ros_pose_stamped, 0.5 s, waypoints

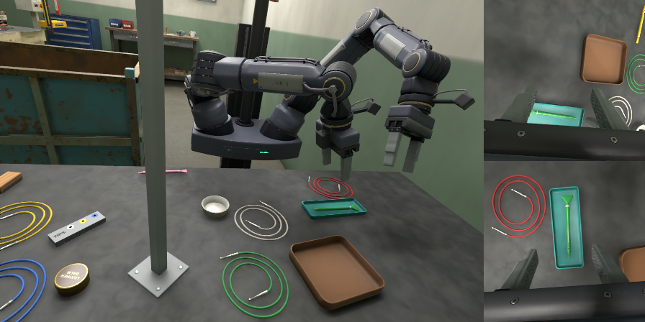R 542 153 139, -5 31 -95, 99 15 0, 70. L 615 256 198, 42 -17 -89, 25 -92 30, 70. Camera 1070 -187 428, -87 16 -47, 11 99 13
right_pose: {position: {x: 0.5418, y: 0.1530, z: 0.1389}, orientation: {x: -0.642, y: -0.750, z: -0.104, w: 0.123}}
right_gripper: {position: 0.0696}
left_pose: {position: {x: 0.6149, y: 0.2561, z: 0.1983}, orientation: {x: 0.961, y: 0.154, z: 0.197, w: 0.122}}
left_gripper: {position: 0.0699}

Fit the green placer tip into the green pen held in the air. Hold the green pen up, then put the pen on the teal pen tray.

finished: true
